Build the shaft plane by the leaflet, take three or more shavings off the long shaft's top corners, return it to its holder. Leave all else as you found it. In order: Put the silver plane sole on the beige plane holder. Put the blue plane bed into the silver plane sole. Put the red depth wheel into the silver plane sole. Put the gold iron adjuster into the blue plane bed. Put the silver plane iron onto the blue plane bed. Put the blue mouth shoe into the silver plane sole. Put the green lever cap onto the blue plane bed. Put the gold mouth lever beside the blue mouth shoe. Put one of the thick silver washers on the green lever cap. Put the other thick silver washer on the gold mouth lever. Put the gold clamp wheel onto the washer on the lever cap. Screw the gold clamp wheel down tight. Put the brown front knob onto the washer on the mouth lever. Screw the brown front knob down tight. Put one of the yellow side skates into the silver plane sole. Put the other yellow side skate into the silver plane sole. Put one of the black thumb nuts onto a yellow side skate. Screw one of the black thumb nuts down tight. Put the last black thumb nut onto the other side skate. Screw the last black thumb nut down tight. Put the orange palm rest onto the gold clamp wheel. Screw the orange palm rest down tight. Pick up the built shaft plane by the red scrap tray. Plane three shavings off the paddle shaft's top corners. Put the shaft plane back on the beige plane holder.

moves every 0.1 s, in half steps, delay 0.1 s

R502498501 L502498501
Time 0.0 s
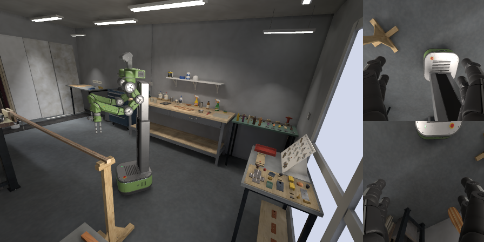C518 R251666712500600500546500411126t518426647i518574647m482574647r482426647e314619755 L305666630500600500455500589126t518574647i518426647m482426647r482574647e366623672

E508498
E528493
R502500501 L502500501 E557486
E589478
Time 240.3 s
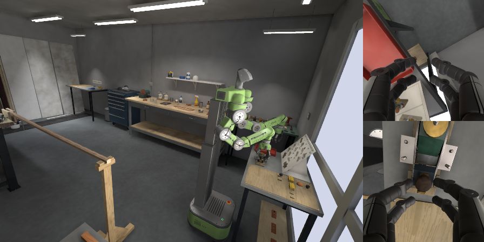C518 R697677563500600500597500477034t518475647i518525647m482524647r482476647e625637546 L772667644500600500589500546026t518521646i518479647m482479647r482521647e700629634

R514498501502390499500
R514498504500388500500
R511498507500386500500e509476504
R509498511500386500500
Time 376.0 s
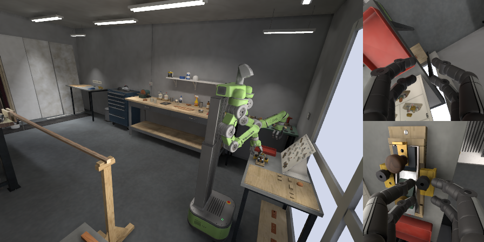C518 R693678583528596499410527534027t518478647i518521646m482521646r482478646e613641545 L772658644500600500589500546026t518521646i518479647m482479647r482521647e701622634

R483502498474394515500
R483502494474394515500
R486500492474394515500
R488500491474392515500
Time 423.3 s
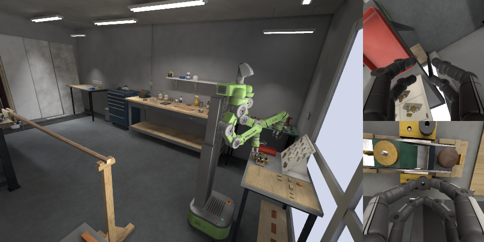C518 R688680581511599492457498410016t517483645i518516645m482505646r482496646e617634547 L772658644499600500589500546026t518521646i518479647m482479647r482521647e701622634

Ri497463478
R497498499499504498500i497463478
R497498499502514496500i497463478
R498498501507526496500i497463478
R501498502507532496500i497463478
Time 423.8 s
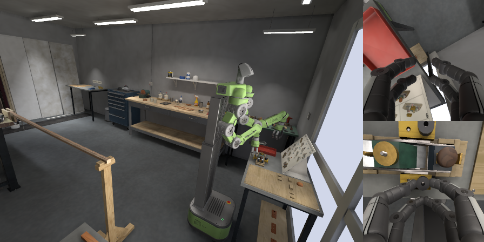C518 R688680581512599493454499411016t517483645i518516645m482505646r482496646e617635547 L772658644499600500589501546026t518521646i518479647m482479647r482521647e701622634

R503498501506530494500i497463478
R503496498504518495500i497465479
Rt501526486i497465479
Ri497466479
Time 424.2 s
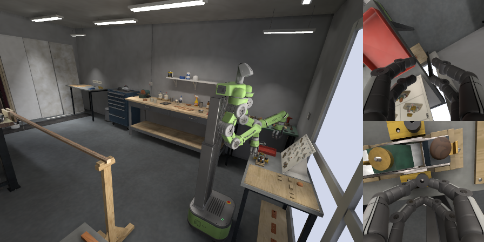C518 R688680582512599495439504421014t518483645i518514645m482505646r482496646e616636546 L772658644500600500589500546026t518521646i518479647m482479647r482521647e701622634

R504496495i497466479
Rt501520491i497473486m500470481r500531480
Rt501507498i499490497m500489495r500512495
R504496495499502498500t500499500i500500501m500501500r500499500
Rt500499500i500501500
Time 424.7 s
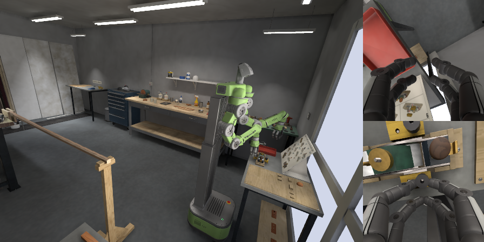C518 R688680582512599495438504421016t517482646i518515645m482506646r482495647e616636546 L772658644500600500589500546026t518521646i518479647m482479647r482521647e701622634

Rt500499499i500501499m500501499r500498499
Rt500499499i500501499m500501499r500498499
R499500498t501495500i500505500m500506500r500494500
Rt501487500i500513500m500518500r500483500
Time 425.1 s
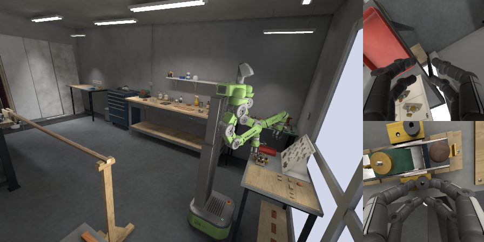C518 R689680582513599494438504422022t517479646i518518645m482508646r482492646e617636547 L773658644499600500589501546026t518521646i518479647m482479647r482521647e701622634

Rt501483501i500520501m500524501r500476501
Rt501488500i500513500
Rt500496500i500505500r500487500
Rt500502500
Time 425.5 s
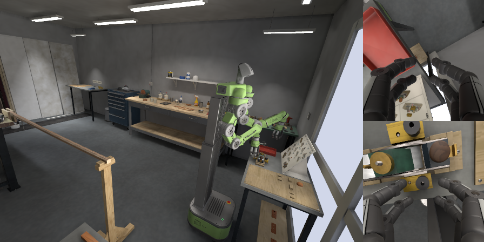C518 R689680582513599494438504422054t518464646i518534646m482530647r482471647e617636546 L772658644500600500589500546026t518521646i518479647m482479647r482521647e701622634

Rt500503501i500499501
Rm500501500
Rt500501500
hold
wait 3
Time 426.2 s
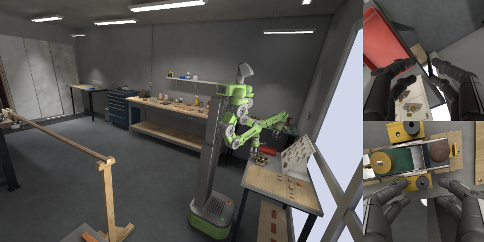C518 R689680582513599494438504422050t518467647i518533647m482533647r482467647e616636547 L772658644500600500589500546026t518521646i518479647m482479647r482521647e701622634

hold
R497494499
R497472499
R498450497
R502442476
R505450449501498502500
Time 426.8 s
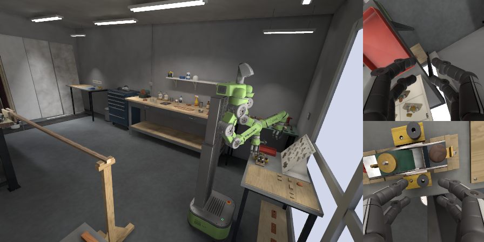C518 R689674582513599495438504422050t518467647i518533647m482533647r482467647e617634547 L772658644499600500589500546026t518521646i518479647m482479647r482521647e701622634

R511474422502496503500
R514500407500496504500
R515512402500496504500
R518514402500496504500
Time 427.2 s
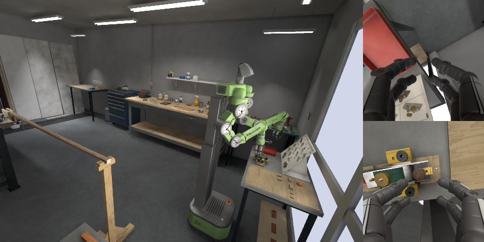C518 R692668566511599496440504420050t518467647i518533647m482533647r482467647e615631545 L772658644500600500589500546026t518521646i518479647m482479647r482521647e701622634

R525514403499496503500
R531514406499496503500
R538514409499496503500
R546512411499496503500
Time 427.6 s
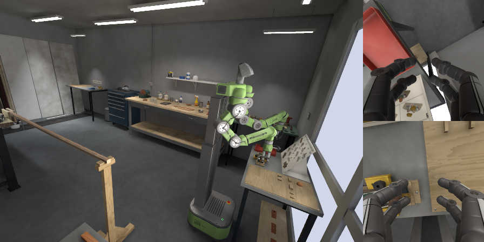C518 R697672545508600498442503418050t518467647i518533647m482533647r482467647e618630543 L772658644500600500589500546026t518521646i518479647m482479647r482521647e701622634

R554512416499494503500 L497498499
R561512421499494503500
R566512426499496503500
R569512428499496503500
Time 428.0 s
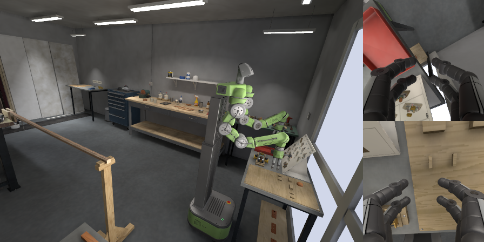C518 R709675527504600499446501416050t518467647i518533647m482533647r482467647e632629539 L772658644500600500589500546026t518521646i518479647m482479647r482521647e701622634

R571512431499496503500
R571510431501496502500
R570510432501496502500
R566512434500496500500
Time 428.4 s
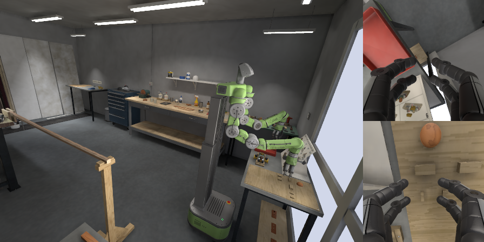C518 R725678511501600500448500415050t518467647i518533647m482533647r482467647e650624532 L773658644500600500589500546026t518521646i518479647m482479647r482521647e701622634

R552514450500496500500
R533514469
R515508487
hold
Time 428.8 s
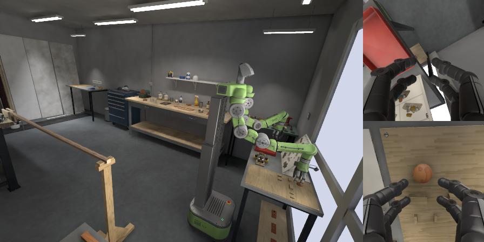C518 R736681499499600501450500413050t518467647i518533647m482533647r482467647e663618525 L773658644500600500589500546026t518521646i518479647m482479647r482521647e701622634

hold
hold
hold
hold
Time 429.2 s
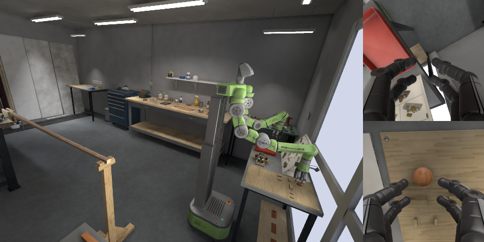C518 R737682499500600500450500413050t518467647i518533647m482533647r482467647e664618524 L772658644500600500589500546026t518521646i518479647m482479647r482521647e701622634

R500500500
R498502501
hold
hold
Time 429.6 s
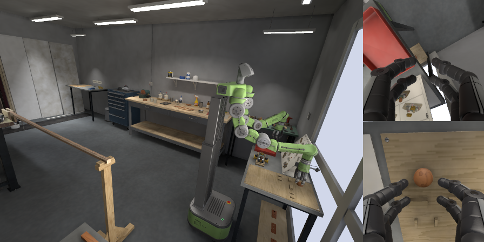C518 R737682499500600500450500413050t518467647i518533647m482533647r482467647e664618524 L773658644499600500589500546026t518521646i518479647m482479647r482521647e701622634

hold
R497498499
R497506499e503512498
R497520499
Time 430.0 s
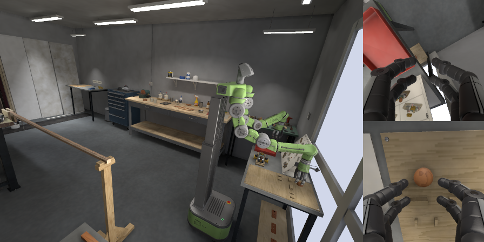C518 R737682499500600500450500413050t518467647i518533647m482533647r482467647e664618525 L772658644500600500589500546026t518521646i518479647m482479647r482521647e701622634

R496528500
R497524499
R497518499
R497506499
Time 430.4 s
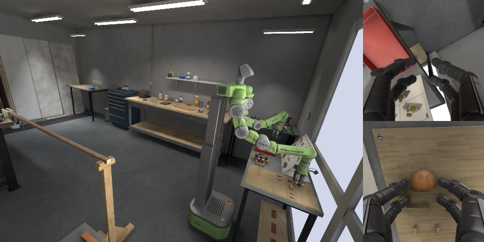C518 R737688499499600500450500413050t518467647i518533647m482533647r482467647e664621524 L773658644500600500589500546026t518521646i518479647m482479647r482521647e701622634

hold
hold
Rt500503500i500497500m500497500r500503500
Rt500508500i500491500m500491500r500508500
Rt500503500i500498500m500498500r500502500
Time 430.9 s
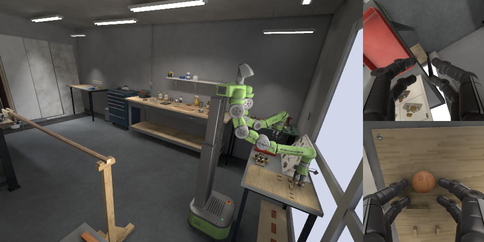C518 R737688499500600500450500413048t518468647i518533647m482532647r482467647e664621524 L772658644500600500589500546026t518521646i518479647m482479647r482521647e701622634

Rt500504499i500492498m500493498r500508498
Rt500508498i500487497m500488497r500513497
Rt500510497i500484496m500485496r500515496
Rt500509498i500487497
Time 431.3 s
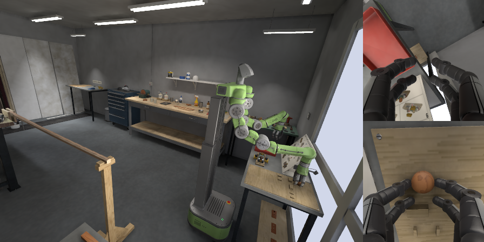C518 R737688499500600500450500413036t518473646i518525646m482521645r482478645e664621524 L773658644500600500589500546026t518521646i518479647m482479647r482521647e701622634

Rt500510498i500487497m500493499r500507499
R497498499
R497486499t500510498
R494470501500498500500
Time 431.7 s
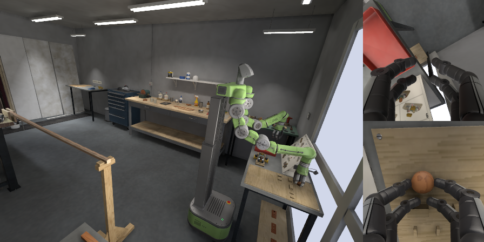C518 R737688500500600500450500413035t518474646i518525646m482512643r482487643e664621525 L772658644500600500589500546026t518521646i518479647m482479647r482521647e701622634

R479460516500492500500t500508498i500489497m500502500r500498500
R460458535500486500500t500505499i500493499m500506502r500494502
R442468552500478500500t500506498i500491498m500505501r500495501
R431480565500472500500t500507498i500490497m500502500r500498500
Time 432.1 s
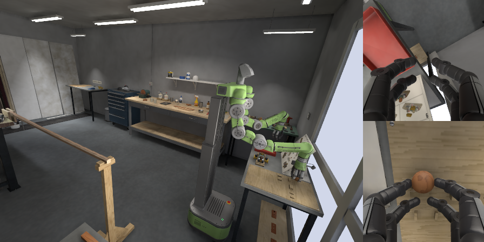C518 R732680505500600500457500410036t518474646i518526646m482515644r482484644e659622527 L773658644499600500589501546026t518521646i518479647m482479647r482521647e701622634

R425488571501470502500t500508498i500488497m500498499r500502499
R425488571501468502500t500509498i500486496m500496499r500504499
R425488571501468502500m500496499r500504499
R426488572501468502500
